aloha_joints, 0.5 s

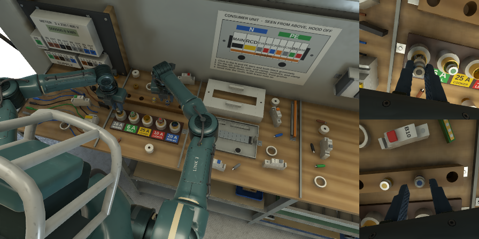R joints 86 2 -97 48 -93 76 -142, 608 -23 79, 12 1 -99, 14 -99 0, 35. L joints 91 35 -102 89 91 -78 53, 506 168 87, 0 0 -100, 0 -100 0, 20. Torso joints 379. Base. Camera 26 -244 943, 49 14 -86, 25 -97 -1
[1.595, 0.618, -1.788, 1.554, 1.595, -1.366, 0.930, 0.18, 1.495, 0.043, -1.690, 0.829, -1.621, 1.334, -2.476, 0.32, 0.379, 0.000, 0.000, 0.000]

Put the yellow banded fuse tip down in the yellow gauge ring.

[1.551, 0.613, -1.799, 1.539, 1.563, -1.328, 0.929, 0.00, 1.447, 0.027, -1.709, 0.794, -1.642, 1.286, -2.485, 0.00, 0.379, 0.000, 0.000, 0.000]
